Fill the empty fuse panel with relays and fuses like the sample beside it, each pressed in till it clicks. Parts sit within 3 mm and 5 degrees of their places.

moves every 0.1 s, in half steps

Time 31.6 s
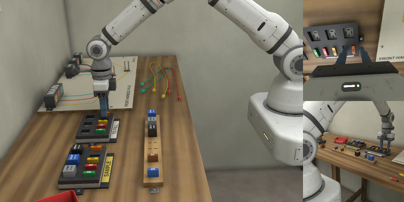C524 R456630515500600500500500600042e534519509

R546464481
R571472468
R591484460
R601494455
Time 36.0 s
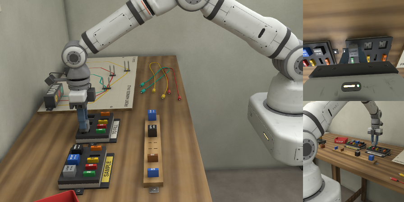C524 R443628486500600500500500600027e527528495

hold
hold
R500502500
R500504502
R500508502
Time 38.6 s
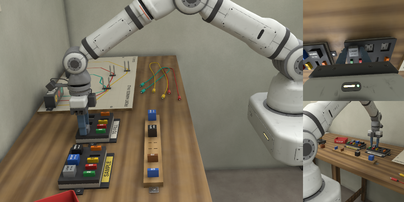C524 R443632487500600500500500600042e525530495

R500494500
R502482500
R504470502
R524464511
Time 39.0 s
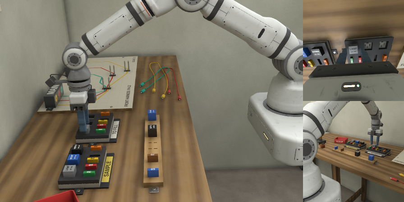C524 R443628487500600500500500600042e526529495

R551466523
R579476536
R595486542
R603494545
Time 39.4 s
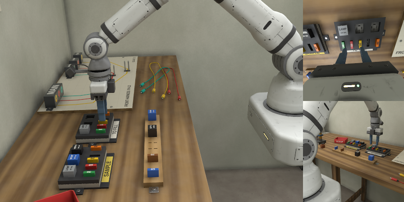C524 R460624495500600500500500600042e537515499

R605498547
R605500547
R603502547
R601506545
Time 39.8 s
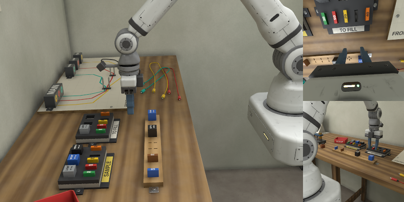C524 R482624505500600500500500600042e550503503

R597512543
R575522534
R551530523
R524534511
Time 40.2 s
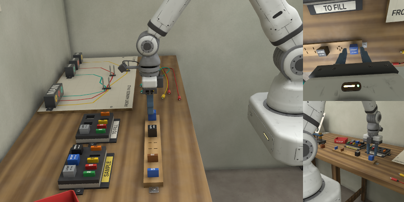C524 R497629511500600500500500600042e557498507

R508530504
R500518500
R498508498
hold
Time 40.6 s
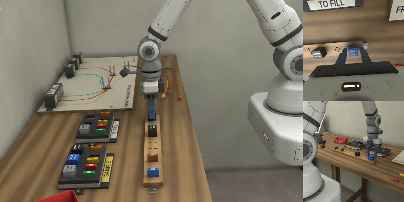C524 R497632511500600500500500600042e555500507

R500500500
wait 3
R500500500500500500460
R500500500500500500460
R500500500500500500460
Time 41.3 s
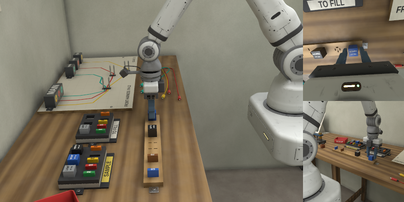C524 R497632511500600500500500600036e554500507

R500500500500500500465
hold
hold
R500492500
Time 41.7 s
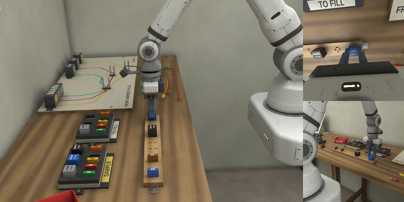C524 R497632511500600500500500600027e554500507

R500480500
R490464498
R474452495
R446454487
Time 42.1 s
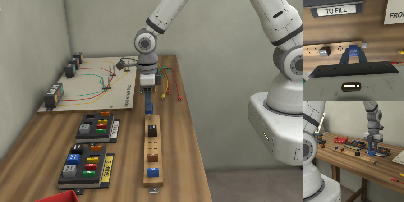C524 R493624510500600500500500600027e557498507

R418466482
R399482479
R391492479
R391498477
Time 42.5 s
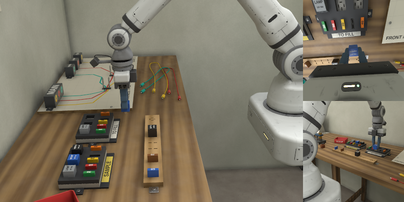C524 R472621506501600500500500600027e548504505

R391500477
R393502479
R397506479
R412514482
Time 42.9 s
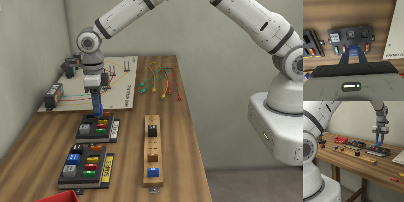C524 R450622501501600500500500600027e534518503

R434524486
R462526493
R484522496
R496514500
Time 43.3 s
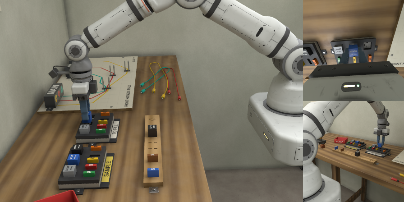C524 R442627500500600500500500600027e527527502

R500506500
R502502500
hold
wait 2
R502506500
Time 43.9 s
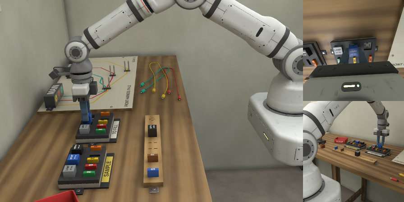C524 R443627500500600500500500600027e527528502

R502512500
R500518500
R500520500
R500524500
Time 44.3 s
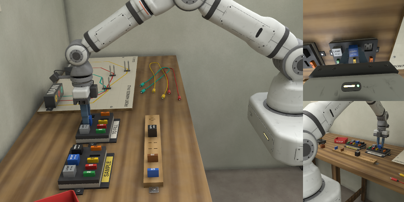C524 R443630500500600500500500600027e526529502

R502534500
R500542500
R500548500
R500550500
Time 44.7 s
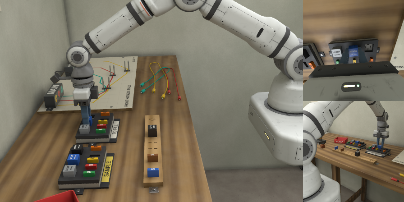C524 R443632500499600500500500600027e525530502

R500544500
R502530500
R502516500
R502506500
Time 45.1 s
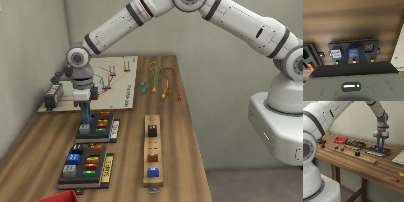C524 R443632500499600500499500600027e525530502

R502498500
R502496500
hold
hold
R502498500500500500515
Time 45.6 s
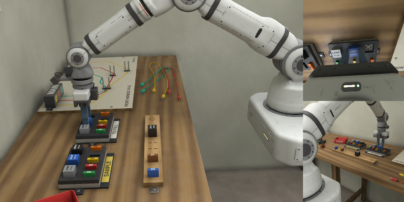C524 R443632500500600500500500600027e526529502

hold
hold
hold
hold
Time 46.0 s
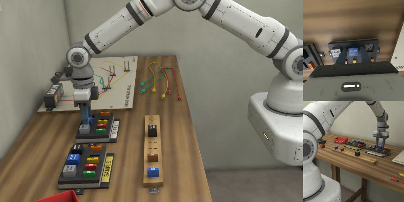C524 R443632500500600500500500600042e526529502

R500496500
R500482500
R504470500
R526464493
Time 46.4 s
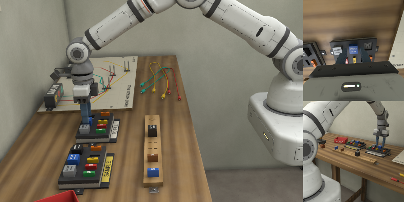C524 R443628500499600500500500600042e527527502

R552468485
R577476474
R595486470
R605494467
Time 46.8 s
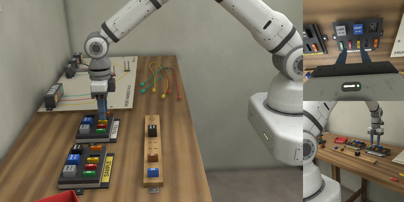C524 R460623494499600500500500600042e537515499

R607498467
R605502467
R605502467
R603506467
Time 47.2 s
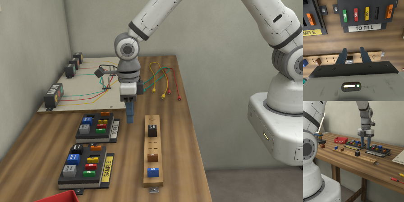C524 R483624487499600500500500600042e550503496

R595512470
R573522478
R550530485
R524534493
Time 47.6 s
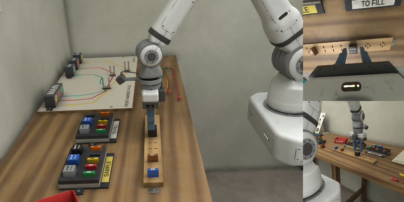C524 R497629483499600500500500600042e557498494

R508530498
R500520500
hold
hold
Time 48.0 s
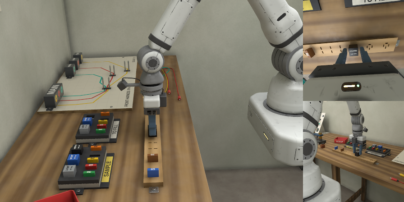C524 R497632483500600500500500600042e555500493

R500500500
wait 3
R500498500500500500460
R500498500500500500460
R500500500500500500460
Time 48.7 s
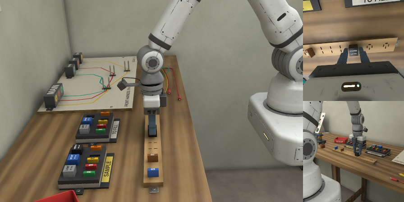C524 R497632483500600500500500600031e555500493

R500500500500500500465
hold
hold
R500494500
R500480500
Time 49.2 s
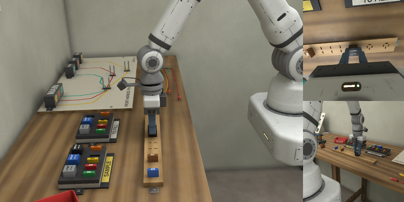C524 R497632483500600500500500600027e555500493

R492464504
R480454513
R459458525
R433466538
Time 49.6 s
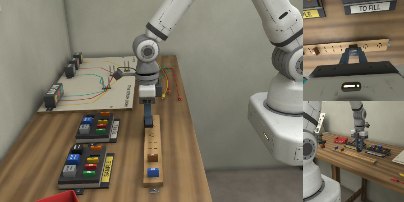C524 R493623485500600500500500600027e558498495

R417480546
R409490550
R409496550
R409500550
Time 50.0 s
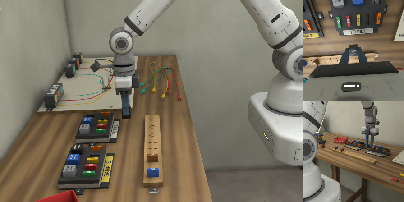C524 R474621495500600500500500600027e548504500

R411500550
R411500550
R413502550
R415508548
